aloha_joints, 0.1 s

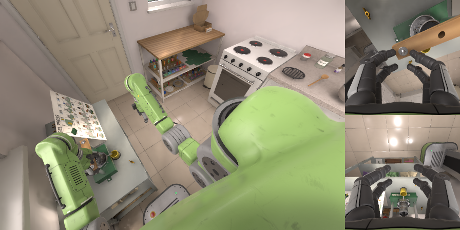R joints -1 3 60 54 111 158 -67, 545 -186 237, 0 0 -100, -100 1 0, 49, tips 18 -33 147, 18 33 147, -18 33 147, -18 -33 147. L joints -5 -26 76 63 118 150 -84, 454 165 205, 0 0 -100, 89 -45 0, 28, tips 18 22 146, 18 -22 146, -18 -18 145, -18 19 146. Torso joints 772. Base. Camera 92 -45 850, 47 -36 -81, -61 -79 0
[-0.087, -0.451, 1.327, 1.108, 2.062, 2.617, -1.458, 0.22, 0.018, 0.022, 0.146, 0.018, -0.022, 0.146, -0.018, -0.018, 0.145, -0.018, 0.019, 0.146, -0.026, 0.048, 1.044, 0.944, 1.937, 2.762, -1.172, 0.39, 0.018, -0.033, 0.147, 0.018, 0.033, 0.147, -0.018, 0.033, 0.147, -0.018, -0.033, 0.147, 0.772, 0.000, 0.000, 0.000]

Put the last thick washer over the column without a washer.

[-0.085, -0.455, 1.339, 1.103, 2.055, 2.626, -1.462, 0.25, 0.018, 0.022, 0.146, 0.018, -0.023, 0.146, -0.018, -0.019, 0.147, -0.018, 0.019, 0.146, -0.026, 0.048, 1.044, 0.943, 1.937, 2.763, -1.172, 0.39, 0.018, -0.033, 0.146, 0.018, 0.032, 0.147, -0.018, 0.033, 0.147, -0.018, -0.033, 0.147, 0.772, 0.000, 0.000, 0.000]
